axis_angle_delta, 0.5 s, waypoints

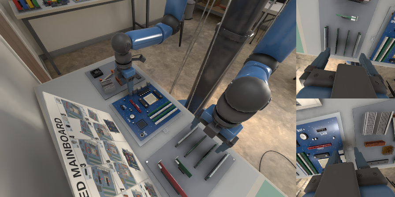R 458 -150 69, 0 1 -100, 0 -100 -1, 52. L 399 262 126, 0 0 -100, 0 -100 0, 94. Base. Camera 675 271 556, -40 -47 -78, -78 62 3

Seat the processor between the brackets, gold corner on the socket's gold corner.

right position: -8.7 -17.8 0.0; rotation: -0.93 0.35 -0.09 0.4
left position: 0.0 0.0 0.0
base: 0.0 0.0 0.0
